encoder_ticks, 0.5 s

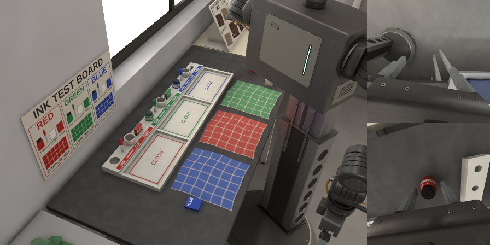R joints -52 49 -111 45 66 -11 69, -361 -564 43, 0 0 -100, -51 86 0, 58. L joints 101 67 -126 135 -68 -15 -97, 328 401 222, 0 0 -100, 94 33 0, 110. Torso joints 877. Base. Camera 955 609 1075, -44 -62 -65, -82 57 0
1456,2604,785,2564,2803,1928,2838,58,3197,2812,617,3580,1274,1883,941,110,877,0,0,2048

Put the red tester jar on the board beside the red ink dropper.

1459,2596,791,2549,2792,1933,2846,58,3197,2812,617,3580,1274,1882,941,110,877,0,0,2048
